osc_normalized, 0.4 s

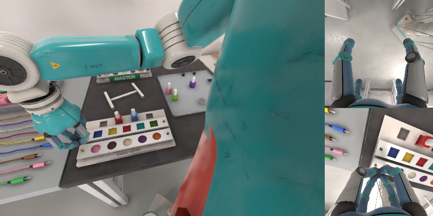R 402 -113 80, 0 0 -100, -96 -28 0, 9, tips 0 -11 122, 11 0 123, 0 12 122, -11 0 123. L 350 442 526, 0 0 -100, 0 -100 0, 126, tips 0 73 123, 73 0 123, 0 -73 123, -73 0 123. Base. Head -60 45. Camera 117 -70 376, 35 -61 -71, -87 -50 0

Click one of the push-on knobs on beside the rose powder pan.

[0.004, 0.044, -0.073, 0.000, 0.000, 0.000, 1.00, 0.000, 0.000, 0.000, 0.000, 0.000, 0.000, 0.000, 0.000, 0.000, 0.000, 0.000, 0.000, 0.000, 0.000, 0.000, 0.000, 0.000, 0.000, -1.00, 0.000, 0.000, 0.000, 0.000, 0.000, 0.000, 0.000, 0.000, 0.000, 0.000, 0.000, 0.000, 0.000, 0.000, 0.000, 0.000, 0.000]
